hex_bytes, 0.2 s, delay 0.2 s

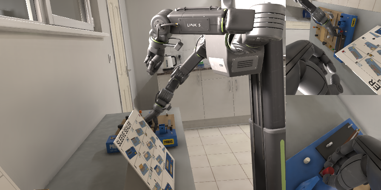R -8 456 1374, 0 100 0, -98 0 -17, 7, tips 12 28 104, 20 48 106, 5 47 105, -8 35 49, -18 35 44. L 10 108 961, -57 82 -3, -25 -21 -95, 0, tips 15 -31 90, 16 -48 92, 5 -37 63, -9 -34 56, -18 -33 50. Base. Camera 535, -2 18 98, 99 13 0

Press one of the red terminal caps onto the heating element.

800800800800800800E2B7FA7D380780681380680081C7FF800800800800800800800800800800800800FE4800800800800800800800800800800800800800800800800800800
